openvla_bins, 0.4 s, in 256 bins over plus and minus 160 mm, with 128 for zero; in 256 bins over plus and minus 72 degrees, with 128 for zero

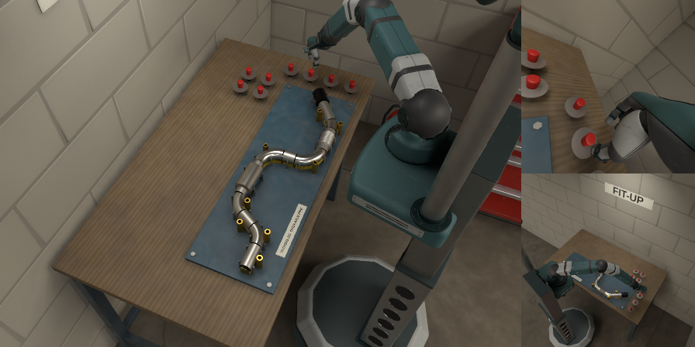R 201 -437 1841, 0 61 79, -23 -77 59, 27, tips 15 18 124, 15 76 125, 6 43 74. Base. Camera 2162, 0 -60 -80

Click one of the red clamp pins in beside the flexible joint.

128 132 133 128 128 128 72 128 128 128 128 128 128 128 128 128 128 128 128
